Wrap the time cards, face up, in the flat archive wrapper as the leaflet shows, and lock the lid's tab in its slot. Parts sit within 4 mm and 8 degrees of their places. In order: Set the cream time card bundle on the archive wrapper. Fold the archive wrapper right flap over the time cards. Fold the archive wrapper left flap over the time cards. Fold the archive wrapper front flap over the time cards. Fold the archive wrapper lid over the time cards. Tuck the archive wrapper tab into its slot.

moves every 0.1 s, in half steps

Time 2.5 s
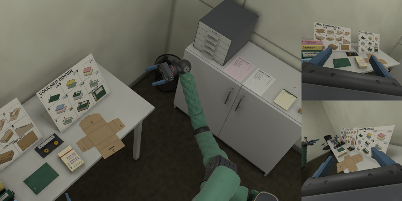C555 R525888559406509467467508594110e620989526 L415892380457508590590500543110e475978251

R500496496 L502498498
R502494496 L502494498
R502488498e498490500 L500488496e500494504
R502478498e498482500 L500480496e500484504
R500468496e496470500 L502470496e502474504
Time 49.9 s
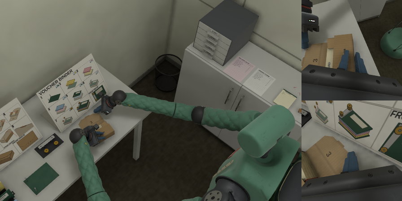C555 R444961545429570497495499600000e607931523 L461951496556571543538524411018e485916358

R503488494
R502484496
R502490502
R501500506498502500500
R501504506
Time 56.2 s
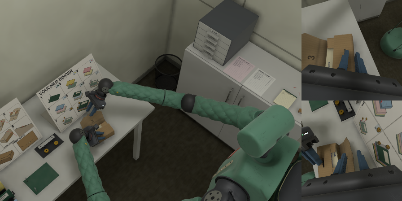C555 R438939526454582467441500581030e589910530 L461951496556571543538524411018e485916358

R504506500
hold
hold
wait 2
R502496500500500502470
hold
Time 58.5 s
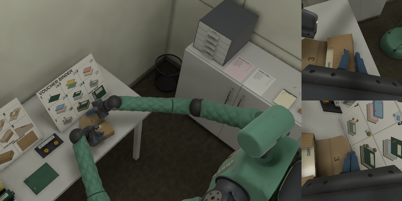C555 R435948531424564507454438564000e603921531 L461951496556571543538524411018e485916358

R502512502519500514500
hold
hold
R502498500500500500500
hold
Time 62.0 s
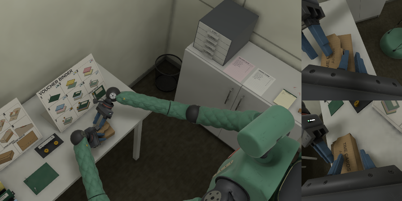C555 R450950511456567440444532577050e598926522 L462952494556571543538524411018e485917355

R514500485515500512500e513514491 L504500498
R511498491515500512500e509510493
R507498495509500507500e499504494
hold
hold
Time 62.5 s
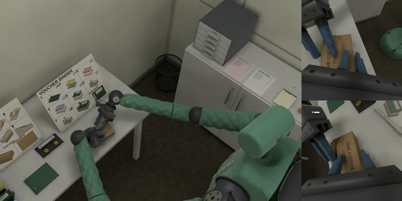C555 R452951509452569446443522579050e603930521 L463952494556571543538524411018e486917355

hold
R504496498 L500500504
L497500508
R504498498 L497500510
R504498498 L497500508
R504496496 L497502508
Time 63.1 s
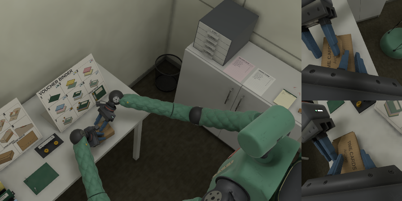C555 R452951509452569446443522579051e603930521 L461952495557571543538524411018e485916357

hold
R504496496 L499500506
R504498496
R504510496
R504520496
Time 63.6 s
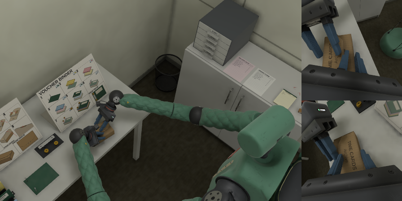C555 R452950509451569446443522579051e603930522 L461952496557571542537524410018e485916358

R504522496
hold
R505512494
hold
R502506496 L502498502
R502488498 L500482500
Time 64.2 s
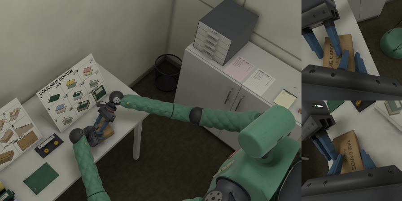C555 R452952509451568445443522579051e603930521 L461951496557571542537524410018e485916358

R504468502504498498500 L496466496496496502500
R521458510512496497500 L477464489489490507500
R544464519523496493500 L458476483481484510500
R565482528531494490500e522482539 L446486482477480509500
R571492530534494488500 L442492483475478509500
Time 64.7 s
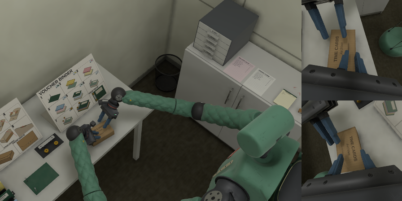C555 R459946513456578455441514580050e608927529 L453946493549578539546515412018e481909357

R573500531534494486500 L442496483475478511500
R569502530534494486500 L440496483475478511500
R550520520525494491500 L442500481475480511500
R529538511515496496500 L448504482477482509500
R514548504 L467522488485488506500
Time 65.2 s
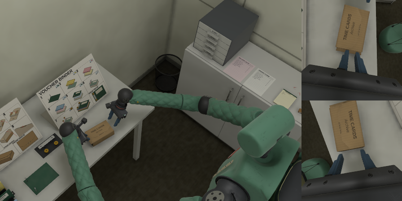C555 R473950518466590474438499579050e617924537 L437947489535589528560501420018e476901360

R506544503 L486538496493494505500
R504528500 L500546500
R502508500 L504538500
R500498498 L506522501500500500500
R498496496 L509504505
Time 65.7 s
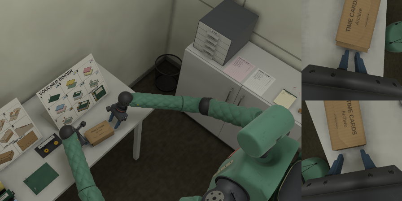C555 R473957519466590474438499579050e618926536 L435957488533591526562500422018e477903361

R497496494 L509496507
R495496493e478502485 L511496507
R495498493 L509496507
R497498494 L511496507
R496496496 L509496505
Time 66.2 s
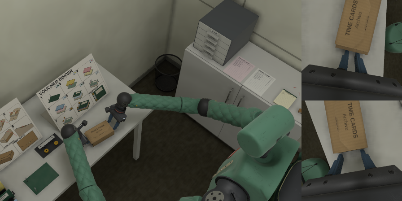C555 R472957517466590474438499579050e616926535 L437957490533591526562500422018e477903362

R496496496 L509496505
L508496503
hold
hold
hold
R515482510500500500510 L489482491502500498540
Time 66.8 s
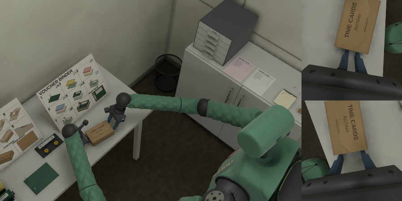C555 R471957517466590474438499579050e615926534 L438957491533591526562500422018e477903362

R528464519498500504500 L476462481502500496540e497492512
R535436526491500511500 L469434474507500491540
R535418524486500519500 L473416475512500483523
R537402528483500522500e538500518 L469402472516500480500
R535404526484500520500e535502514 L471404474516500480500
